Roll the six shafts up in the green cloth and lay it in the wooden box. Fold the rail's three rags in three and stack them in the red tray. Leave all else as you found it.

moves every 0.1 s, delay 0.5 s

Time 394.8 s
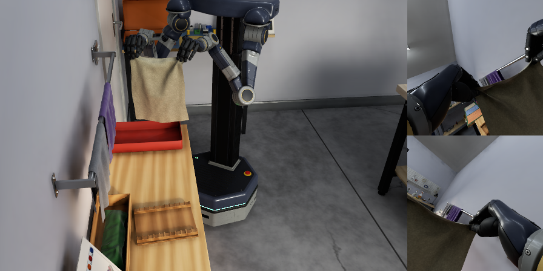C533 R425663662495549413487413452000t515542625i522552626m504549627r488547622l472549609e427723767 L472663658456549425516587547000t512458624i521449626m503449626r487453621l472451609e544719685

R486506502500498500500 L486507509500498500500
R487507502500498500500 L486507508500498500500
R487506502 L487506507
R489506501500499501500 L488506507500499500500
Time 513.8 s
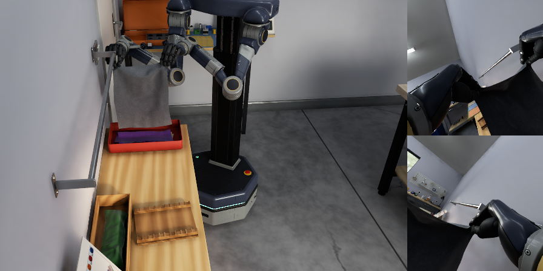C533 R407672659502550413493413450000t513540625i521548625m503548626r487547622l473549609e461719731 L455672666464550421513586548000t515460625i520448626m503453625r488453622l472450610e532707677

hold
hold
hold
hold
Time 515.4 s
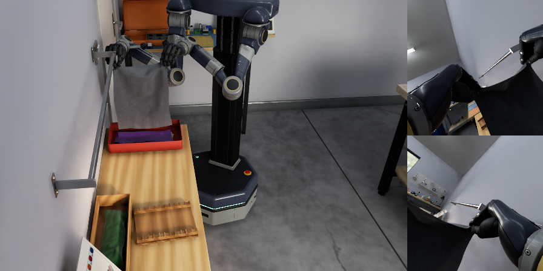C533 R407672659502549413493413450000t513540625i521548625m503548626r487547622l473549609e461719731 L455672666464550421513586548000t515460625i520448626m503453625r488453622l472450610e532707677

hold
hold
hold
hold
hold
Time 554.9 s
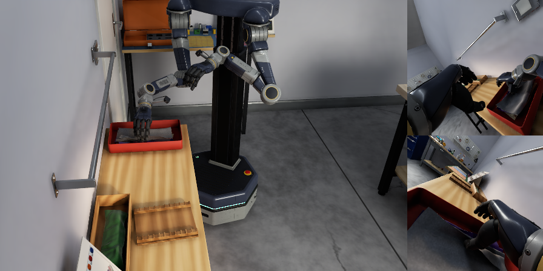C533 R435750637501588453501453412075t515502624i521592625m504592626r487593622l472593608e473728747 L482702674455576453540564566060t515491624i521416625m504416625r487416622l472414609e578718686

R484499500
R485498500
R485499500
R484499500
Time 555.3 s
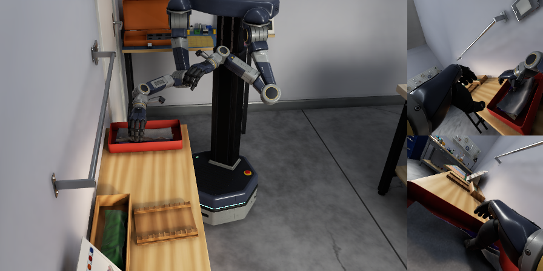C533 R428750636501588453501453412075t515502624i521592625m504592626r487593622l472593608e470727743 L482702674455576453540564566060t515491624i521416625m504416625r487416622l472414609e578718686

R484499501
R484498501e494493490
R485498501
R488498501
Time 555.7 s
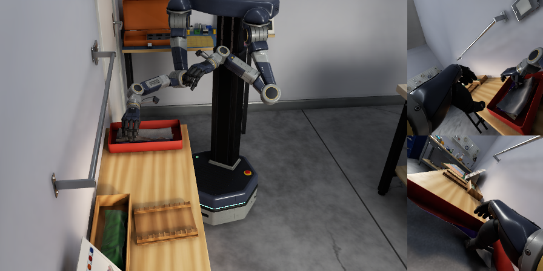C533 R421750635501588453501453412075t515502624i521592625m504592626r487593622l472593608e467725740 L482702674455576453540564566060t515491624i521416625m504416625r487416622l472414609e578718686

R490499502
R494499501
hold
R499499501
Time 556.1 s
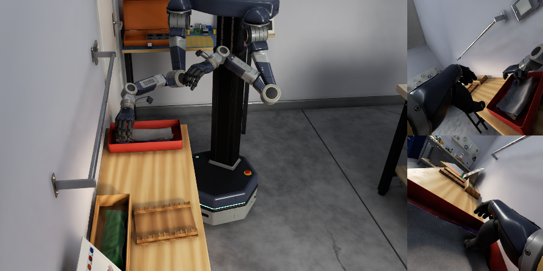C533 R414749635501588453501453412075t515502624i521592625m504592626r487593622l472593608e464722736 L482702674455576453540564565060t515491624i521416625m504416625r487416622l472414609e578718686

hold
hold
R501495502
R502489503
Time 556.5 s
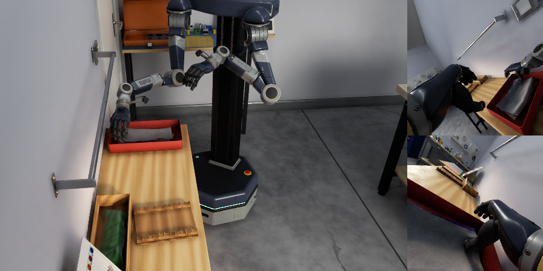C533 R410749635501588453501453412075t515502624i521592625m504592626r487593622l472593608e462722735 L482702674455576453540564565060t515491624i521416625m504416625r487416622l472414609e578718686

R503483504
R503478506
R503475507
R504474509
R505473512499501500500
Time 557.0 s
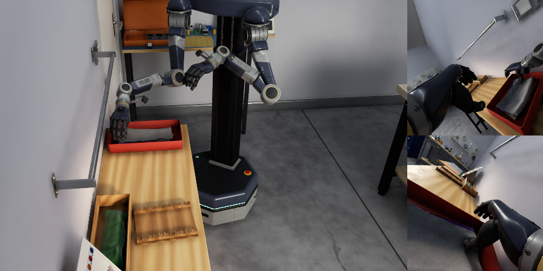C533 R410748635501588453501453412075t515502624i521592625m504592626r487593622l472593608e462722735 L482702674455576453540564566060t515491624i521416625m504416625r487416622l472414609e578718686

R505473516498502499500
R506471522497503498500
R507469527496504498500
R508470531495505498500e511508514
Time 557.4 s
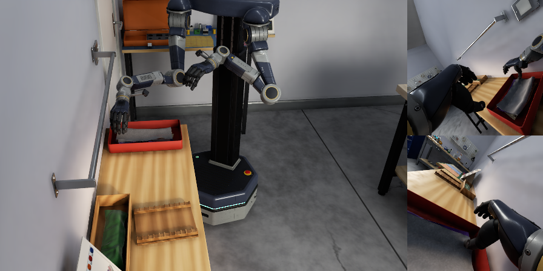C533 R411738638500588453501453412075t515502624i521592625m504592626r487593622l472593608e463722735 L482702674455576453540564566060t515491624i521416625m504416625r487416622l472414609e578718686

R508471533495505498500
R508475533495505498500
R507479531495505498500
R507483531496505498500
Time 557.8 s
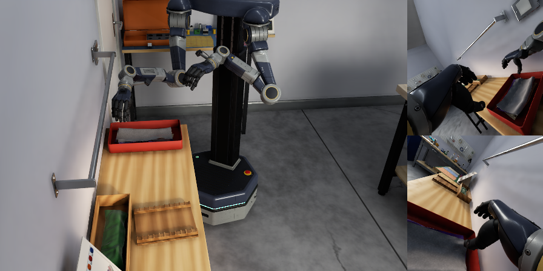C533 R413726645500586450497450414075t515502624i521592625m504592626r487593622l472593608e466725740 L482702674455576453540564566060t515491624i521416625m504416625r487416622l472414609e578718686

R507485531497505498500
R508487533497505499500
R508488534497506499500
R508489534497506499500
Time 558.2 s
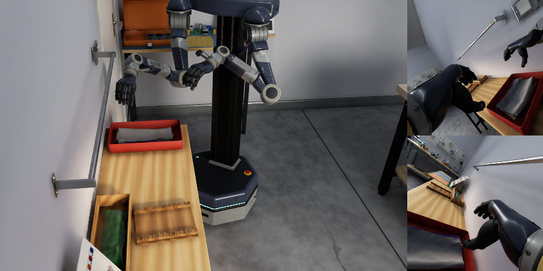C533 R416714659498582443489443418075t515502624i521592625m504592626r487593622l472593608e470729748 L482702674455576453540564566060t515491624i521416625m504416625r487416622l472414609e578718686

R507489533497505499500
R507491529497504499500
R506493524497504499500
R504496518
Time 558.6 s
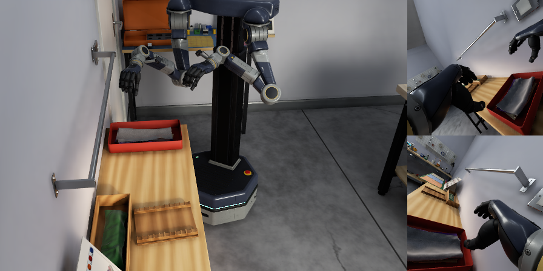C533 R419708673494579439481440423075t515502624i521592625m504592626r487593622l472593608e471733762 L482702674455576453540564566060t515491624i521416625m504416625r487416622l472414609e578718686

R503497512499501500500
hold
R501499502
hold
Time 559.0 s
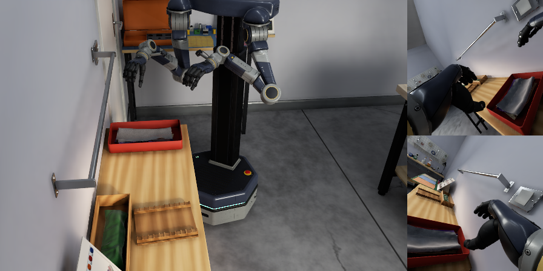C533 R422703686491577436474436427075t515502624i521592625m504592626r487593622l472593608e471735778 L482702674455576453540564565060t515491624i521416625m504416625r487416622l472414609e579718686

hold
hold
hold
hold
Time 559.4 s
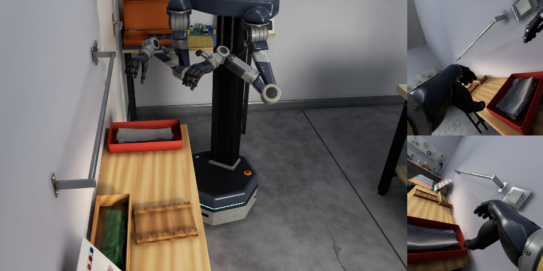C533 R422702690490576435472435429075t515502624i521592625m504592626r487593622l472593608e470734783 L482702674455576453540564565060t515491624i521416625m504416625r487416622l472414609e579718686

hold
hold
hold
hold
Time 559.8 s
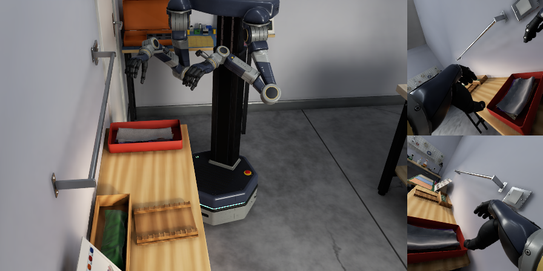C533 R422702690490576435472436429075t515502624i521592625m504592626r487593622l472593608e470734783 L482702674455576453540564565060t515491624i521416625m504416625r487416622l472414609e578718686

hold
hold
hold
hold
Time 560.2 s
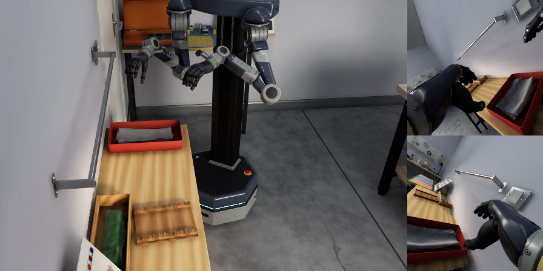C533 R422702690490576435472436429075t515502624i521592625m504592626r487593622l472593608e470734783 L482702674455576453540564565060t515491624i521416625m504416625r487416622l472414609e578718686

done
